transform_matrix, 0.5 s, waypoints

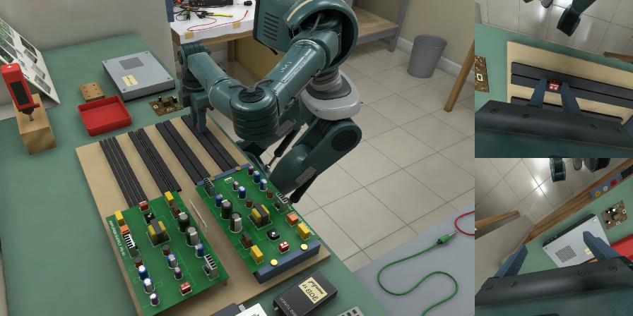R 401 -229 208, 0 0 -100, 0 100 0, 110. L 348 177 36, 0 -1 -100, -37 93 -1, 29. Base. Camera 371 1035 656, -12 -74 -66, -99 15 0
right matrix: -1.000 0.000 0.000 0.401 0.000 1.000 0.000 -0.229 0.000 0.000 -1.000 0.208; gripper: 0.110
left matrix: -0.930 -0.368 -0.003 0.348 -0.368 0.930 -0.012 0.177 0.007 -0.010 -1.000 0.036; gripper: 0.029
base: 0.000 0.000 0.000

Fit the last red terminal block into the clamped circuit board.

left matrix: -0.933 -0.360 -0.001 0.348 -0.360 0.933 -0.004 0.177 0.003 -0.003 -1.000 0.036; gripper: 0.000
